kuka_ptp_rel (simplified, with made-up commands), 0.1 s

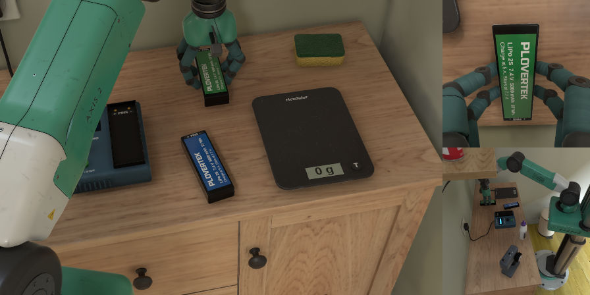R joints 9 65 63 0 52 -119, 680 -101 34, 0 0 -100, -34 94 0, 40, tips 18 -27 146, 18 29 146, -18 28 146, -18 -27 146. Torso joints 821. Camera -158 -265 805, 65 11 -75, 16 -99 -1

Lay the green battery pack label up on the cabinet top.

PTP_REL {A1 0.01, A2 0.34, A3 0.12, A4 0.00, A5 -0.48, A6 -0.01}
GRIP(24.6)
